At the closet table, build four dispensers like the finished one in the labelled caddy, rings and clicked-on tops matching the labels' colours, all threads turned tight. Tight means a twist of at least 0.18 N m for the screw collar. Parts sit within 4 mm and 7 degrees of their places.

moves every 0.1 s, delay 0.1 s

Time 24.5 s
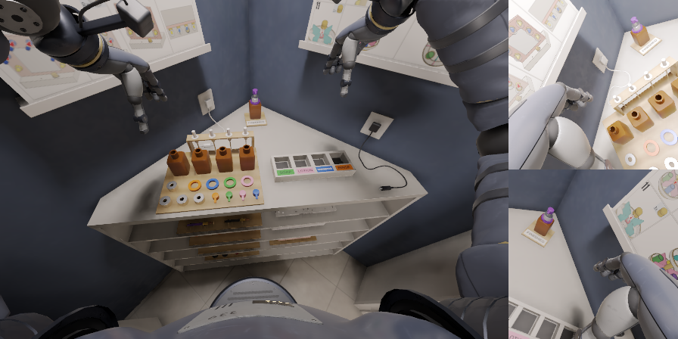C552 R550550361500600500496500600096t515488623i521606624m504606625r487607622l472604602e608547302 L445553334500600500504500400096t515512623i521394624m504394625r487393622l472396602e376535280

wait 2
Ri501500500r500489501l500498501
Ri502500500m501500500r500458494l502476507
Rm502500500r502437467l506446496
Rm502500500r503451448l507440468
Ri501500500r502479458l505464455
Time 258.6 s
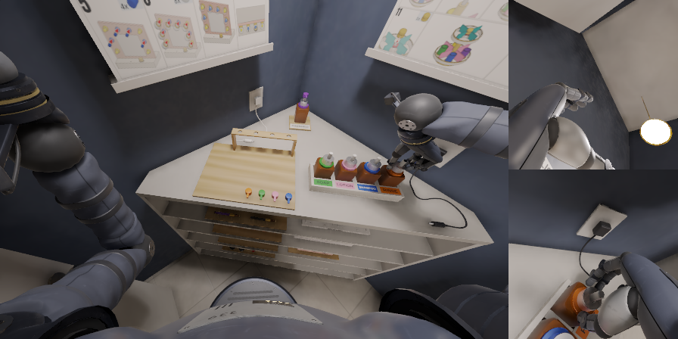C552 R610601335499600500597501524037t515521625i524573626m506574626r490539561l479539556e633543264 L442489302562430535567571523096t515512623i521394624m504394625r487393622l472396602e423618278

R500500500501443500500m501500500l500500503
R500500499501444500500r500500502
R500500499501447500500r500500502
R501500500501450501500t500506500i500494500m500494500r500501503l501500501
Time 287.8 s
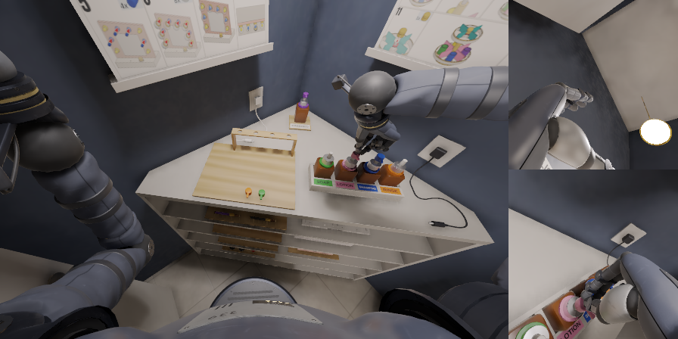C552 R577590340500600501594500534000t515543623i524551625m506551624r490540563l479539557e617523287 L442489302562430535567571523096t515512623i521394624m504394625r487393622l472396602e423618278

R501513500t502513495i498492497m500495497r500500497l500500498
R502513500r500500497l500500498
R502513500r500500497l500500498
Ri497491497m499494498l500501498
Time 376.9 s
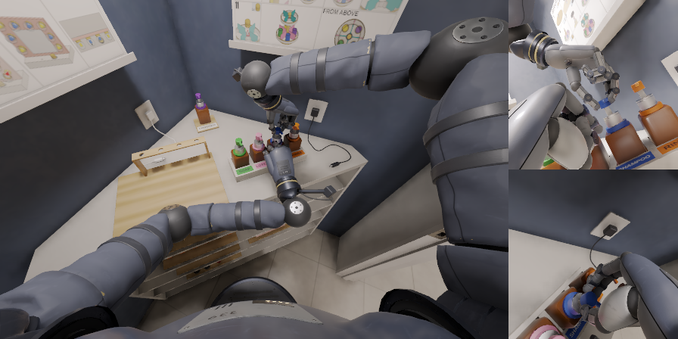C552 R519593368500600500578500562015t515531624i524560625m507561625r490540562l479539556e568524316 L519602352489551586518586452000t521456580i518452624m506456574r490459566l478461560e448609293

Rm499496498r500500497l500500498
R500500500500501500500r500500497l500500498
R500500500500507500500
R500500500500513500500r500501498l500501498
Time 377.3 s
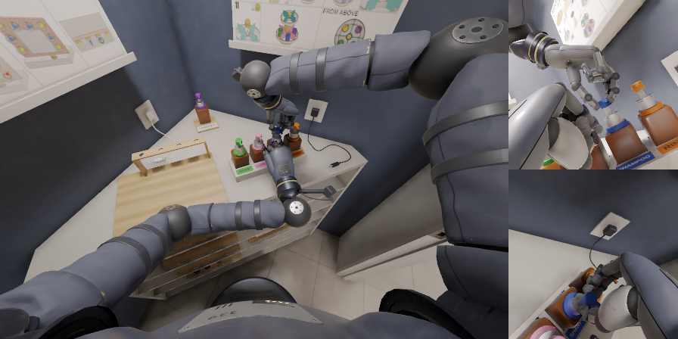C552 R519593368500600500581500559015t515531625i524560625m506561625r490540559l479540553e567524316 L519602352489551586518586452000t521456580i518452624m506456574r490459566l478461560e448609293

R499500500500516500500
R500500500500515500500
R500500499500510500500r500501499l500501499
hold
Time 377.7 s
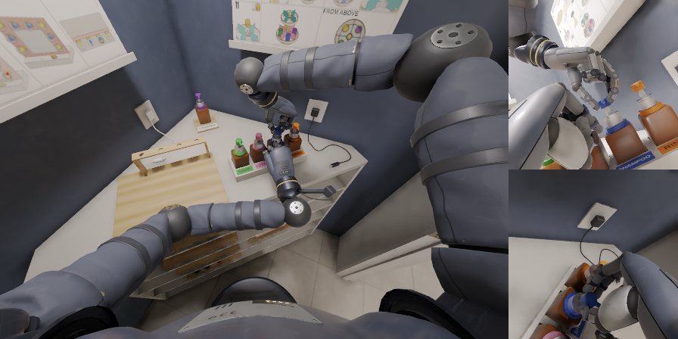C552 R519593368500600500591500542015t515531625i524560625m506561625r490541557l478541552e563525317 L519602352489551586518586452000t521456580i518452624m506456574r490459566l478461560e448609293

R500500500
hold
Rt501510497i499495498m500495498r499501499
R500500500500498500500t501511497i499494498
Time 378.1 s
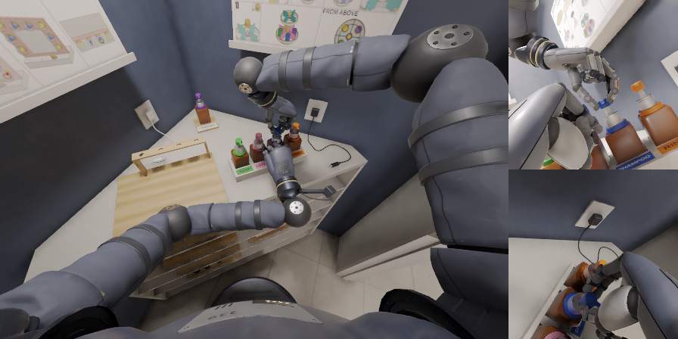C552 R519593368500600500591500541015t515531624i524560625m506561625r490542557l478541551e563525317 L519602352489551586518586452000t521456580i518452624m506456574r490459566l478461560e448609293

Rt501508498i499496499m500496499
Rt500503500i500499500m500499500r501500500
R500500500500499500500t500499500i500501500m500501500
Rt500498500i500502500m500502500
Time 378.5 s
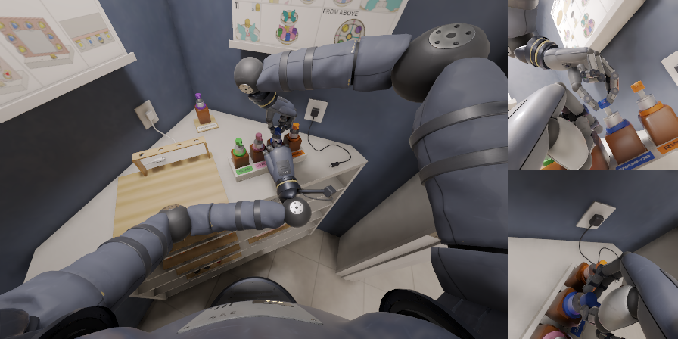C552 R519593368500600500590500543016t515530625i524561626m506561625r490542556l478541551e563525317 L519602352489551586518586452000t521456580i518452624m506456574r490459566l478461560e448609293

Rt500497500i500503500m500503500
Rt500496500i500504500m500504500
Rt500495500i500507500m500506500r500498504l500499504
Rt500497500r499499504l500499503
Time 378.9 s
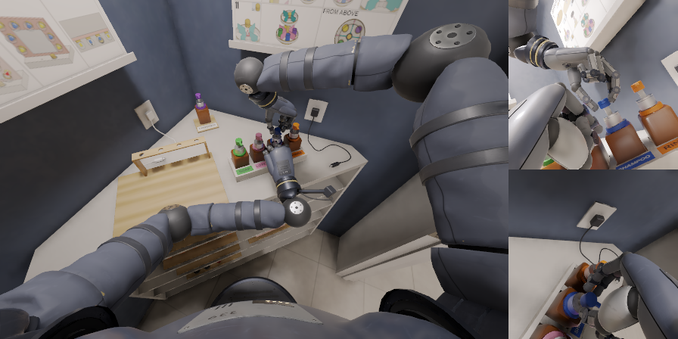C552 R519593368500600500590500544026t515525625i524566625m506566625r491542557l478541552e563525317 L519602352489551586518586452000t521456580i518452624m506456574r490459566l478461560e448609293

Rr499499503l501498506
Rr500499505
Rr500499505l501499504
Rr500500504l500500502
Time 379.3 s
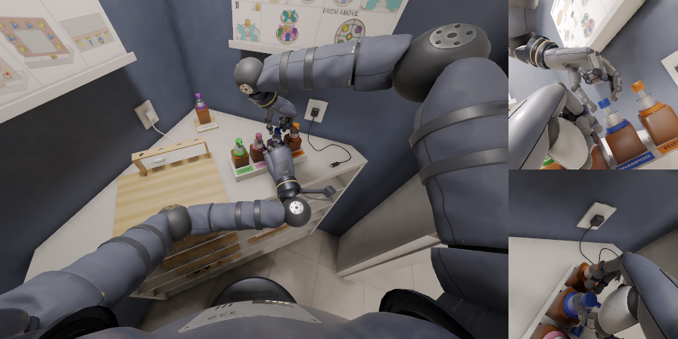C552 R519593368500600500590500544030t515524625i524569625m506569625r490540564l479539558e563525317 L519602352489551586518586452000t521456580i518452624m506456574r490459566l478461560e448609293

hold
Rl500500501
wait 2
R500495500
R500491500
R500489500
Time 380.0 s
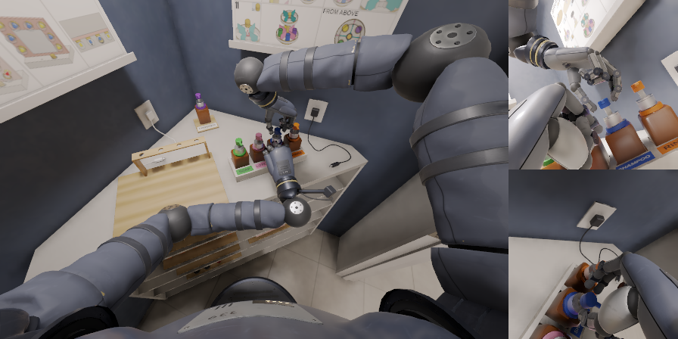C552 R519592368500600500590500544030t515524625i524569625m506569625r490540566l479539560e563524316 L519602352489551586518586452000t521456580i518452624m506456574r490459566l478461560e448609293

R501491499t500506500i499495500m500496500
R502494500t500507500m500495500
R503497501t500506500i500494500m500495500
Rt500505500i500495500m500495500
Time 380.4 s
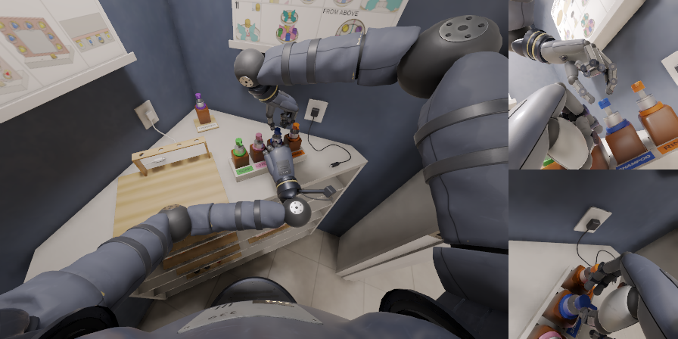C552 R520589368500600500590500544020t515529625i523565626m506565625r490540566l479539560e564523316 L519602352489551586518586452000t521456580i518452624m506456574r490459566l478461560e448609293

Rt500504499i500498500m500499500
Rt501509498i499496499m500496499r500500498l500500498
Rt500505500i500494500m500495500r500500501l501500500
Ri500495500r500500501
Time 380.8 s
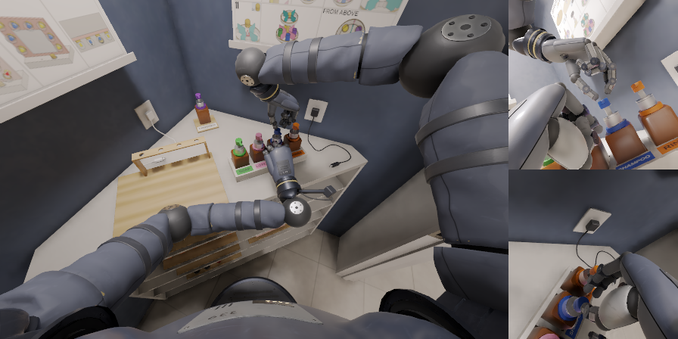C552 R520588368500600500590500544008t515537624i523560625m506561625r490540565l478539559e564523316 L519602352489551586518586452000t521456580i518452624m506456574r490459566l478461560e448609293

Rt500502500i500495500m500496500l500500501
Rt500504500i500494500m500495500
Rt500504500m500495500
Rt500504500i500496500m500495500
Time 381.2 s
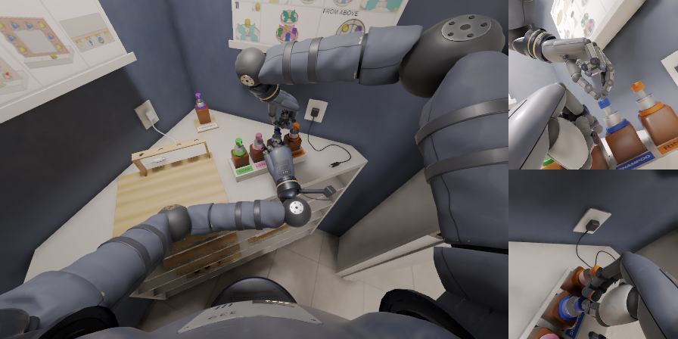C552 R520588368500600500590500544000t515540624i524553626m506554625r490540566l479539560e564523316 L519602352489551586518586452000t521456580i518452624m506456574r490459566l478461560e448609293

R500503500t500504499i500496499m500498499
R500505500t501510497i499494498m500496498r500500498l501501498
R500506500m500496498r500500497l501500497
R501505499t501506498i499497499m500497499r500500497l501500497
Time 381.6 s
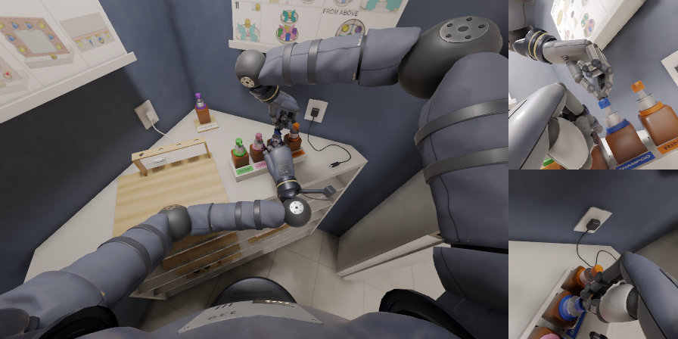C552 R520589368500600500590500544000t515543624i524550626m506551625r490540565l479539559e564524316 L519602352489551586518586452000t521456580i518452624m506456574r490459566l478461560e448609293

R501505500t501511496i498494498m500495498r500500497l500500497
R501505501500500499500t501514495i497492497m499494497r500500497
Rt501512495i498493497r500500497l500500498
Rt501511496i498494497m500495498r500500497l501501498
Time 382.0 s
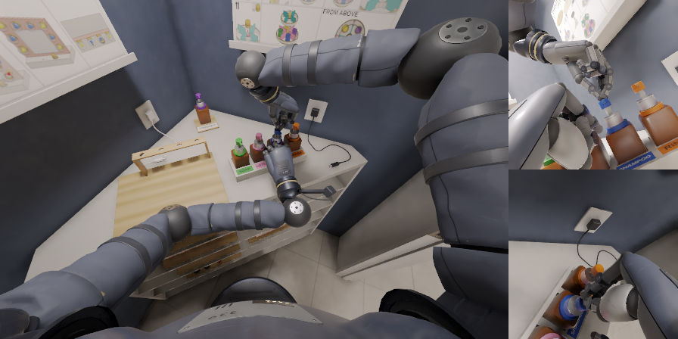C552 R520590369500600501590500544000t515544624i524550626m506551625r490540561l479539555e564524317 L519602352489551586518586452000t521456580i518452624m506456574r490459566l478461560e448609293

Rt502512495i498493497m500495497l501501498
R502505500t501513494m500494497r500501498l500501498
Rt502514495
R501507500r499501498l500501499
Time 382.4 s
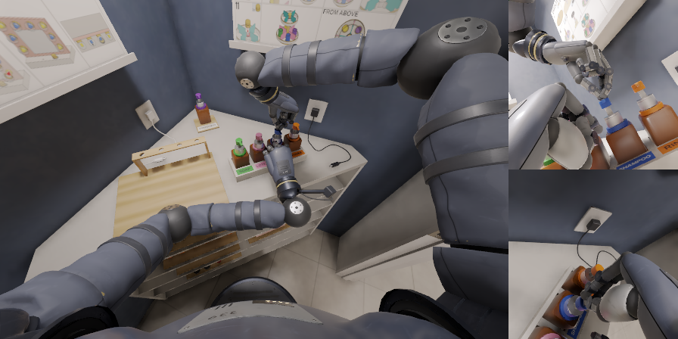C552 R520590369500600501590500544000t515544623i524551626m506550625r490541558l479541553e564524317 L519602352489551586518586452000t521456580i518452624m506456574r490459566l478461560e448609293

R501510500l500501499
R502513500t501512495r500501499l500501499
R502515501t501511495i498493497m499495497r500502499
Rt501513494i497490496m499494497
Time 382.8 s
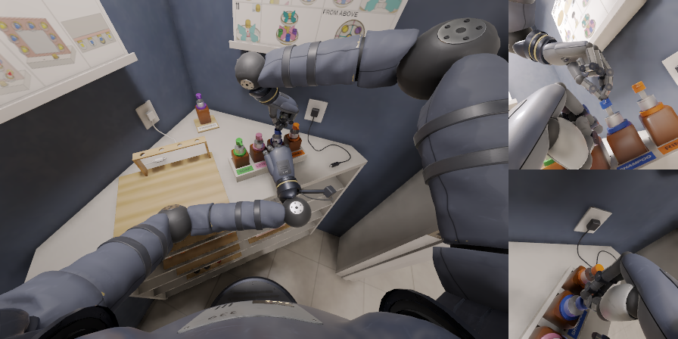C552 R520590369500600502590499544000t515545624i524551626m506550624r490542557l478542551e564524317 L519602352489550586518586452000t521456580i518452624m506456574r490459566l478461560e448609294

hold
hold
R502506500 L503501503
R502499500 L506501504
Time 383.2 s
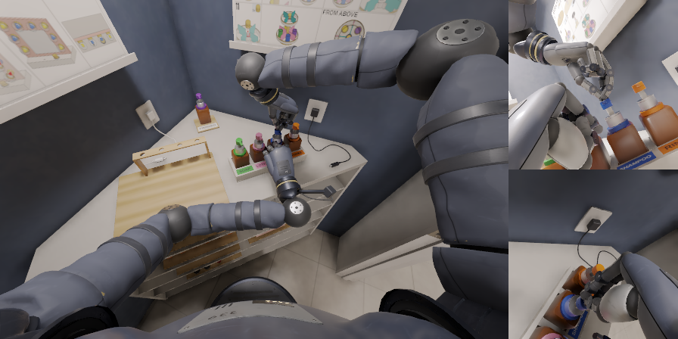C552 R520590369500600501590499544000t515545623i524550626m505550624r490543556l478542551e564524317 L519602352489550586518586452000t521456580i518452624m506456574r490459566l478461560e449609294

R502493501 L510501506
R501488500t502513495i497491497 L512500505
R501486499500501500500t501505498i499498499m500500499r500499502l501499501 L514499504e513494503
R504488500t500491500i501511501m501511500r500496504l501498505 L514499504
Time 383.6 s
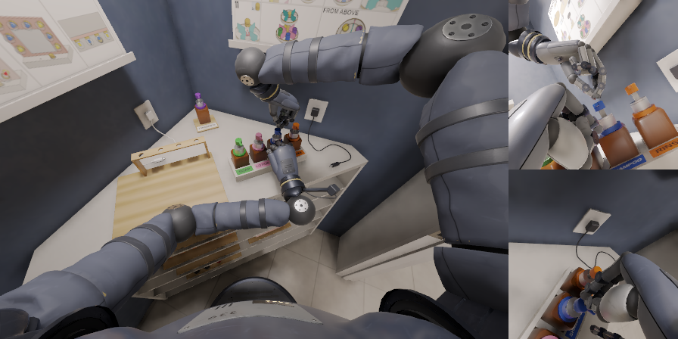C552 R520587368500600500590500544000t515545623i524550626m505550624r490543556l478542551e564522315 L523602353489551586518586452000t521456580i518452624m506456574r490459566l478461560e453607293

R510492504500502500500t500481501i500517500m501517501r500498508l500499505 L514500505
R516495507500504500500t500481501i501516500m501516501r500499507l500499503 L514500506
R521498509500505500500t500488501i499510500l500500502 L514499506
R523499509500505500500m500503500r500500502l500500502 L513500505
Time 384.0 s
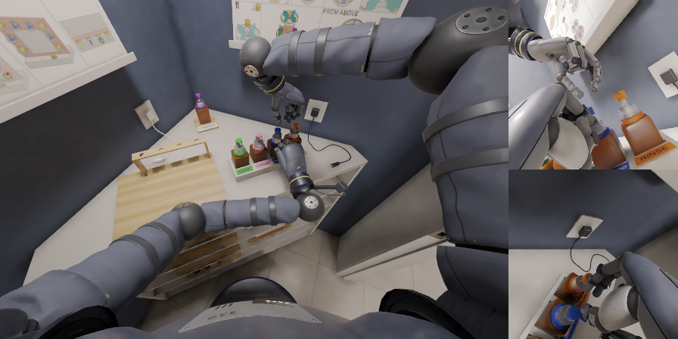C552 R525584370500600500592500539025t515527624i525566626m506567625r490540564l478540556e567521315 L529602356489551586518586452000t521456580i518452624m506456574r490459566l478461560e459606293

R521502509500505500500l500500502 L513500506
R517504507500505500500i500500499r500500501 L513500507
R513507505 L509501508
R508509503500502500500l501500501 L505502508
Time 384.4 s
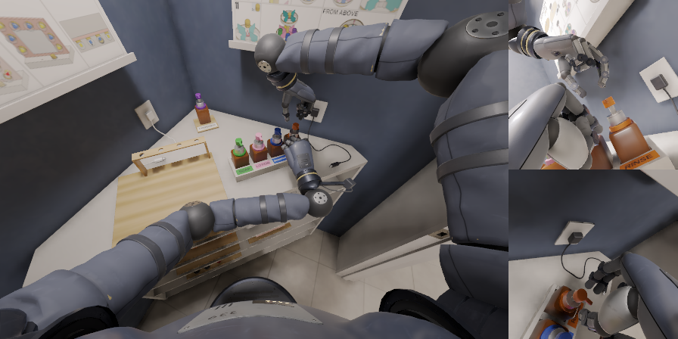C552 R534585374500600500594500533029t515525624i524568625m506569625r490540566l478540558e571523315 L535602358489551586518586452000t521456580i518452624m506456574r490459566l478461560e465604293

R504512502 L502502509e502494505
R501512501l500499501 L500502509e500492508
R500511500 L499502508e499492507
R500510500 L498503507e498494505
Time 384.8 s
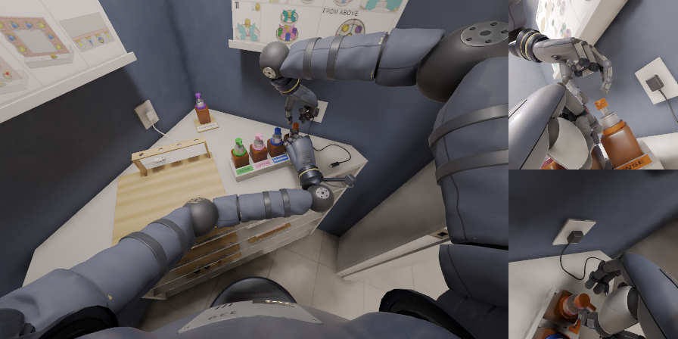C552 R535589374500600500595500532029t515525624i524568625m506569625r490540566l479539559e571525315 L536603362489551586518586452000t521456580i518452624m506456574r490459566l478461560e465601295

R500509499 L498502505e498496504
R500508499l501500500 L499503504
R500506500 L499503503
R500505500 L499502503
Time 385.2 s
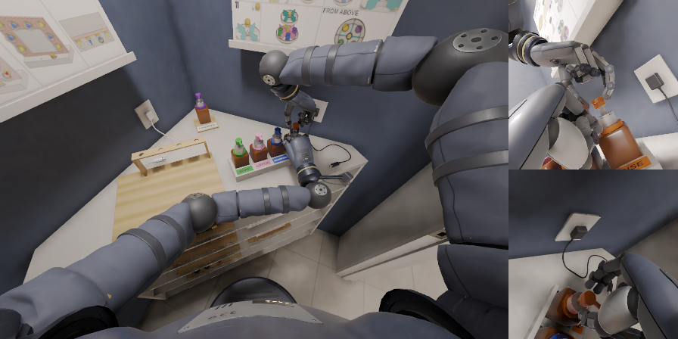C552 R535593374500600500595500532029t515525624i524568625m506569625r490540566l479539560e571527316 L535604365489551586518586452000t521456580i518452624m506456574r490459566l478461560e465600296

hold
hold
R499500500
hold
R500500500
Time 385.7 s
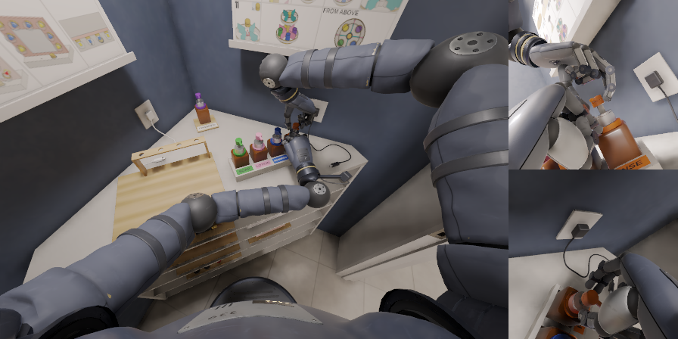C552 R535594374500600500595500532029t515525624i524568625m506569625r490540566l479539560e571527316 L535604365489551586518586452000t521456580i518452624m506456574r490459566l478461560e465600296

hold
L500500499
L500499497
hold
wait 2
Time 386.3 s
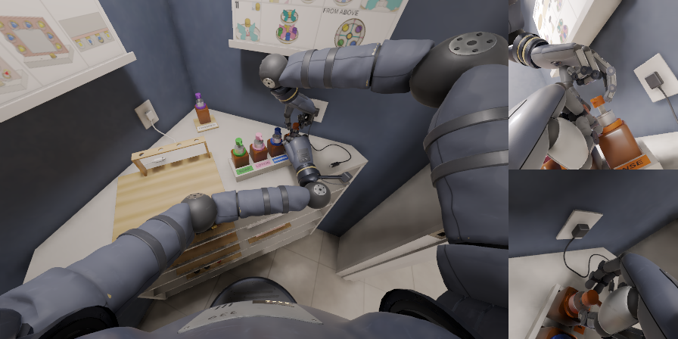C552 R535594374500600500595500532029t515525624i524568625m506569625r490540566l479539560e571527316 L535604365489551586518586452000t521456580i518452624m506456574r490459566l478461560e465600296

L499503501
L499505501
L499506501
L500505501
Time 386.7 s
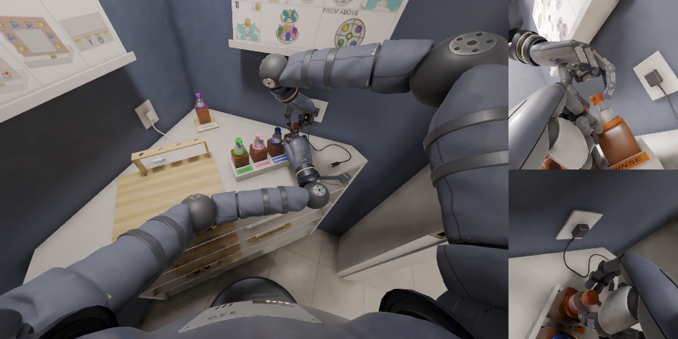C552 R535594374500600500595500532029t515525624i524568625m506569625r490540566l479539560e571527316 L534606365489551586518586452000t521456580i518452624m506456574r490459566l478461560e464601296

L500505502
L500505502
L499506503
L498507504
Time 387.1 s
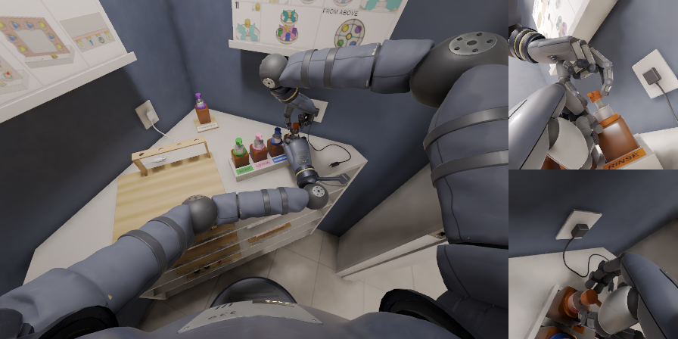C552 R535594375500600500595500532029t515525624i524568625m506569625r490540566l479539560e571527317 L535607366490550586518586452000t521456580i517451625m506456574r490459566l478461560e465601296

L498508505i500501500
L498509506i500502499
R500501502500500500500 L497509507i500503499
R500502503 L497510508i500503499
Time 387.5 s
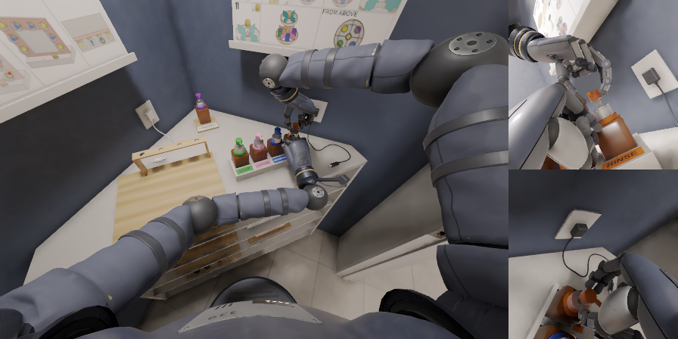C552 R535594375500600500595500532029t515525624i524568625m506569625r490540566l479539560e571527317 L535607366490550586518586453000t521456580i517448626m506456574r490459566l478461560e465602296

L497511508i501506498
L496512509i500504499
hold
Li501508498
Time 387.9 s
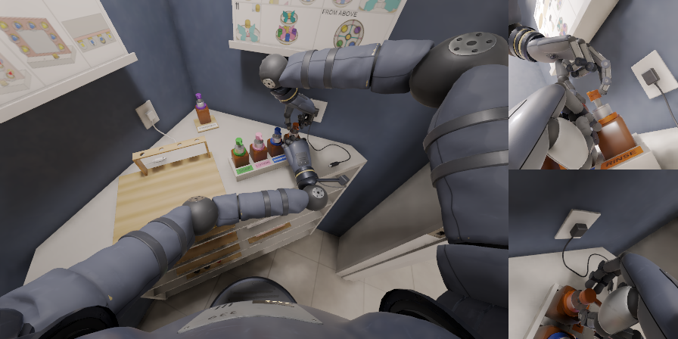C552 R535594375500600501595500532029t515525624i524568625m506569625r490540566l479539560e571527318 L535608366490549587518586453000t521456580i516447626m506456574r490459566l478461560e465602296

Li501507498
Li501509497
hold
L496511509i501509497
Li502510496
R500503506 Li502511496
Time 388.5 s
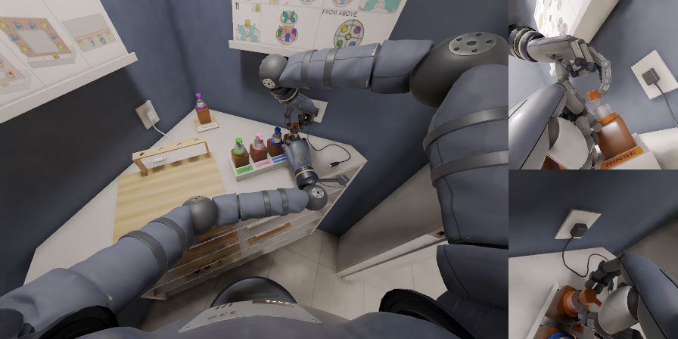C552 R535594375500600500595500532029t515525624i524568625m506569625r490540566l479539560e571527318 L535608366490549587518587453000t521456580i517448626m506456574r490459566l478461560e465602296

R500504507
Li501510497
Li501511496
Li502513495
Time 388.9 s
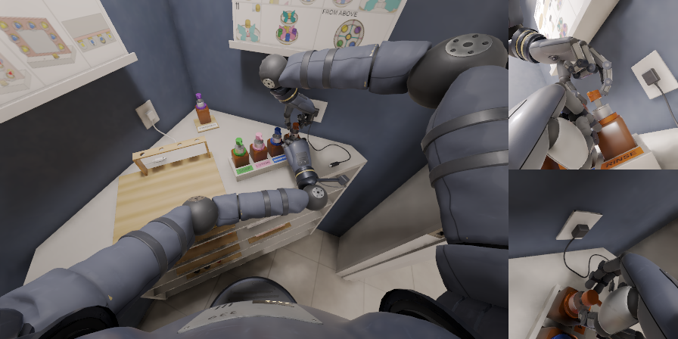C552 R535594376500600500595500532029t515525624i524568625m506569625r490540566l479539560e571528318 L535608366490549587518587453000t521456580i517449625m506456574r490459566l478461560e465602296

hold
Rt500506500i500496500m500495500
R500502504 Li502512496
Rt500505500i500496500m500495500
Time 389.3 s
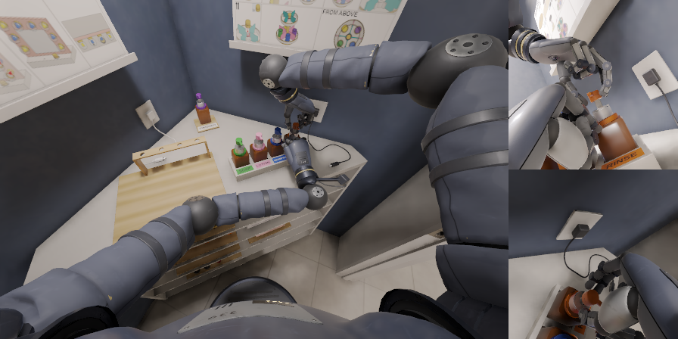C552 R535594376500600500595500532021t515529625i524565625m506565625r490540566l479539560e571528318 L535607366490549587518587453000t521456580i517451625m506456574r490459566l478461560e465602297

Rt500504500i500496500m500495500
Rt500504500i500496500m500501500
Rt500505500i500501500m500501500 Li502513495
Rt501511497i499496499m500493498r500500499l500500499 Li503514494
Rt502522491i498489496m499486494r500500497l500500497
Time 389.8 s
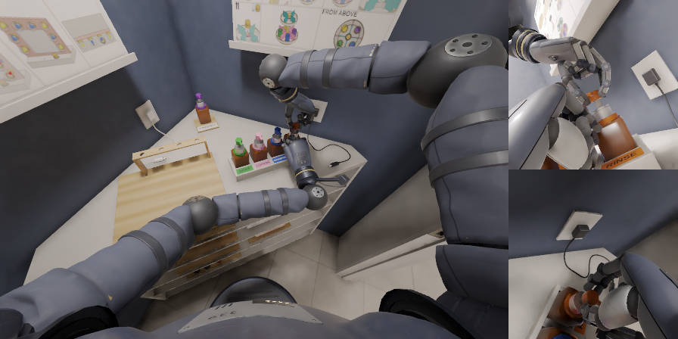C552 R535594376500600500595500532016t515533625i524564625m507564626r490540566l479539559e571528318 L535607366490549587518587454000t521456580i518450625m506456574r490459566l478461560e465602297

Rt503525489i498485495m499484493 Li501514494
Rt503526488i498484494m499483492r500500497l501500497 Li497514494
Rt504527487r500500497
Rt505530486i497486495r500500497l501501498
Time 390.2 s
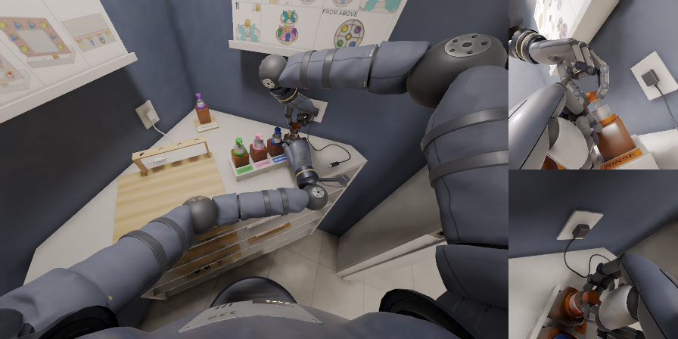C552 R535594376500600500595500532012t514534624i525560624m506561625r490540562l479539556e570528318 L535607366491549587518587453000t521456580i517450625m506456574r490459566l478461560e465602296

Rt506534483i496485495m499483492r500500497l500501498
Rt506535482i496485494m499482491r500500497l500500498
R501500504i497484493l500500498
R501499503r500501498l500501498 Li503515494
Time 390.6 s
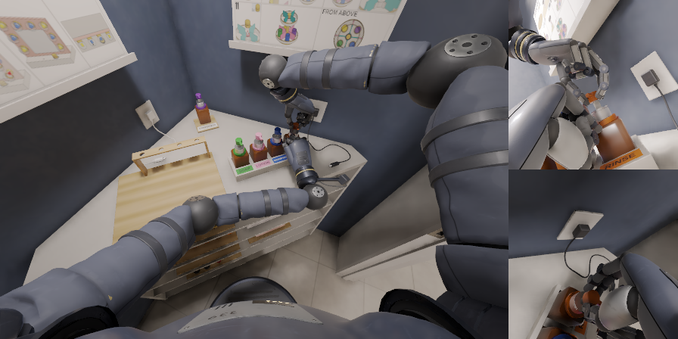C552 R535594376500600500595500532011t514535624i524560624m505562625r490540559l479540553e571528318 L535607366491549587518587453000t521456580i517451625m506456574r490459566l478461560e465602296

R501498503
R501497503
R501496504r499501499l500501499
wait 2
R500496503r500501499 Li503515493
R500495503
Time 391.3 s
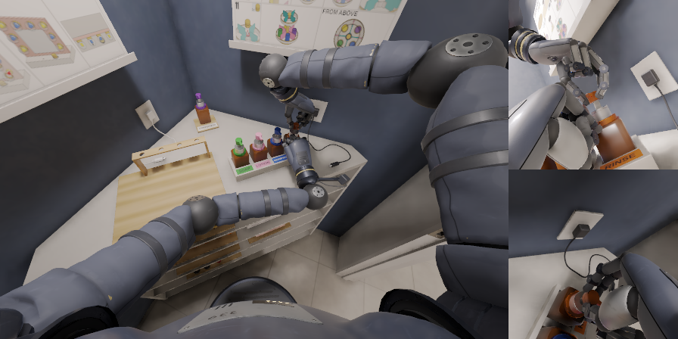C552 R535594376500600500595500532011t514535624i525560624m505562625r490542557l478542551e571528317 L535607366491549587518587453000t521456580i517451625m506456574r490459566l478461560e465601296

R501494503
R501494503
R501493503
hold
R500492503 Li504516493
hold
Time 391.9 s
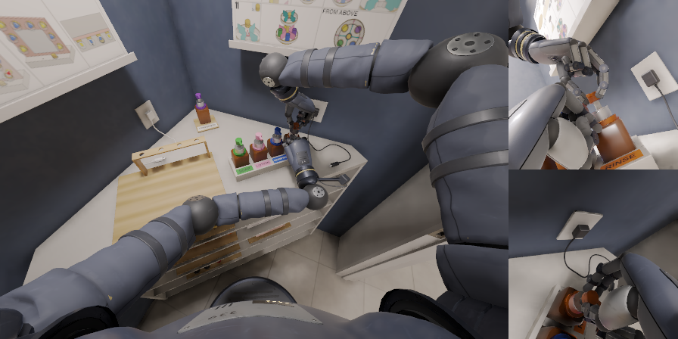C552 R535594375500600500595500532012t515535624i525561625m505562625r490542556l478542551e571527317 L535607366491549587518587454000t521456580i517451625m506456574r490459566l478461560e465601296

R501491503 Li504517493
hold
hold
hold
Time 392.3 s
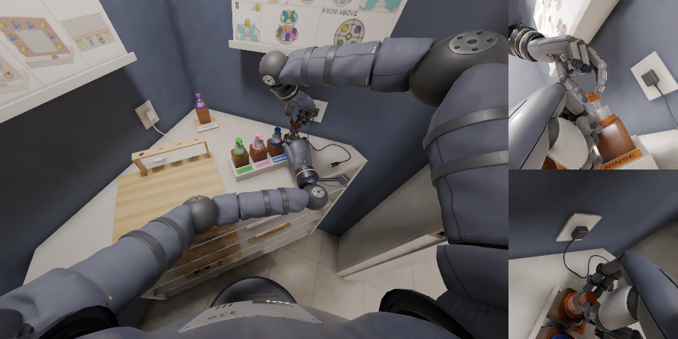C552 R535593375500600500595500532011t515535624i525560624m505562626r490542556l478542551e571527317 L535607366491549587518587453000t521456580i517452625m506456574r490459566l478461560e465601296

R500498503t503527488i497489496m500486493r500501500
R500500503t501510497i499496499m500495498
R500501503t500499500i500501500m500501500r500499500 L494514506
R500502503t500498500i500502500m500502500r500499500
R500504503t501498500i500503500m500503500
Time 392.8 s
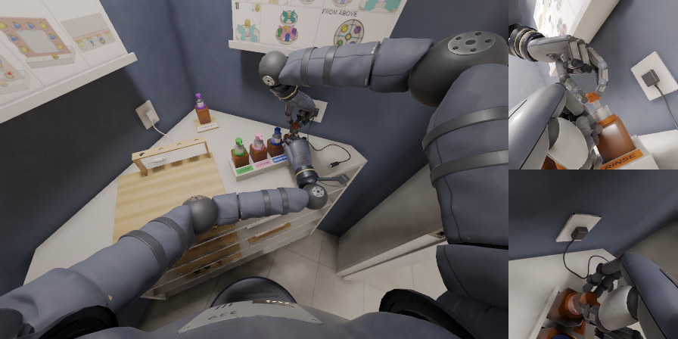C552 R535592376500600501595500532016t514532624i525561624m505564626r490542556l478542551e571527317 L535607367491549587518587454000t521456580i517452625m506456574r490459566l478461560e465602296

R500506503t501498500i500504500m500503500 L494515507
R500508502i500501500
R500508502t500499499i500499500
hold
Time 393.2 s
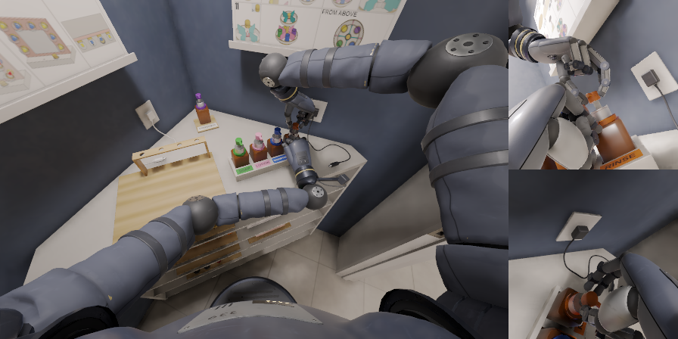C552 R535594376500600501595500532020t515530624i525564625m505567626r490542556l478542551e571528318 L535607367491548587518587454000t521456580i517451625m506456574r490459566l478461560e465602297

hold
L494515507
Rm500499500 Li503515493
Li503515493
hold
Rt500501501i499497501m501494499r500499510l501497509 Li503514493
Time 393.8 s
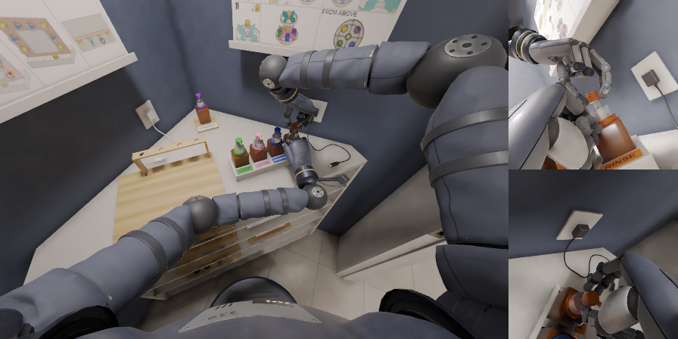C552 R535594376500600501595500532020t515530623i525563625m505566626r490542556l478542551e571528318 L535607366491548587518587454000t521456580i517450625m506456574r490459566l478461560e465602297

hold
Rt500502501i499501501m501494500 Li502514494
Ri499502500m501500500r500500502 Li502513495
Rt502518494i498489496m500492496r500500499l500501499
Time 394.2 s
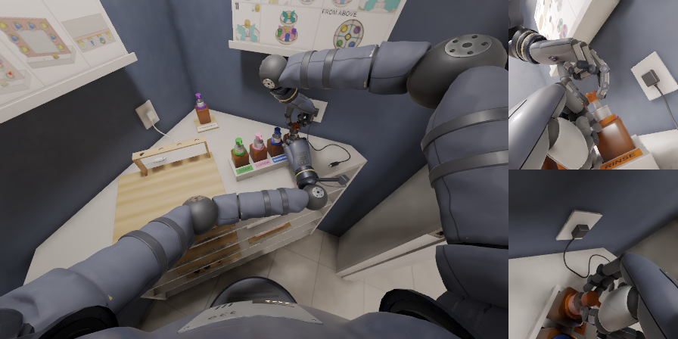C552 R535594376500600501595500532017t515530625i524563626m506561626r490540566l479539560e571528318 L535607366491548587518587454000t521456580i516449625m506456574r490459566l478461560e465602297

Rt504532486i497481493m499484492r500500497l500500497 Li503515494
Rt503529487m499485492l501500497 Li503516493
Rt504532484i497481492m499484491r500500497l501500497 Li503518492
Rt505532485r500500497 Li502519492
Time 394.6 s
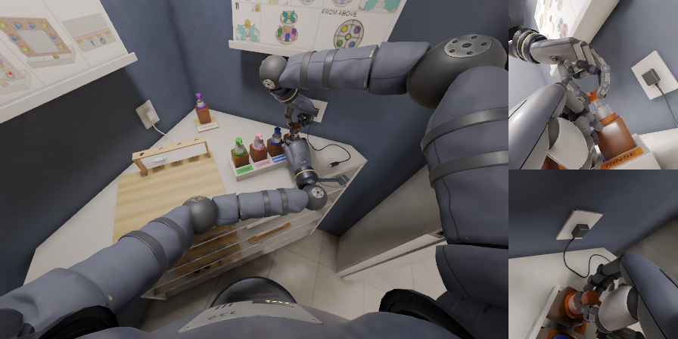C552 R536595376500600500595500532012t515534623i524561625m507560625r490540563l479539557e571528318 L535607366490548587518587454000t521456580i519449626m506456574r490459566l478461560e465602297

Rt506536481i497478491m498481490r500500497l500500498 Li502520491
Rt507540477i496477490m498480489r500500497l500500498 Li504519492
Rt508544473i494477489m501478488l500500498 Li505520491
R501500504t508541474m503482489r500501497l500501498 Li505520491
